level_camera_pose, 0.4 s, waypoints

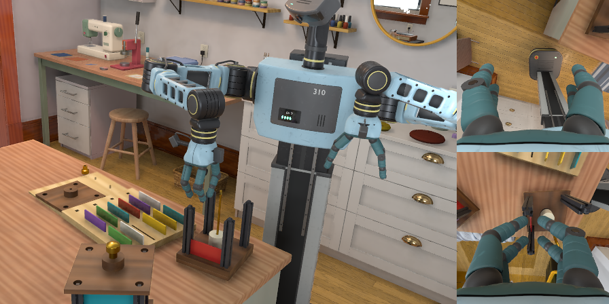R -26 515 1041, 0 100 -1, 48 1 88, 13, tips 19 -15 131, 19 15 131, -19 15 131, -19 -15 131. L 348 435 1088, 0 100 0, -96 0 29, 112, tips 19 66 131, 19 -66 131, -19 -66 131, -19 66 131. Base. Camera 712, 3 36 93, 100 -8 0
R493629510500600499548501588013t500500500i500500500m500500500r500500500 L587609522500600500404500529112t500500500i500500500m500500500r500500500 B500500500

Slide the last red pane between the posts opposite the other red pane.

R467639536500600499558500581013t500501500i500501500
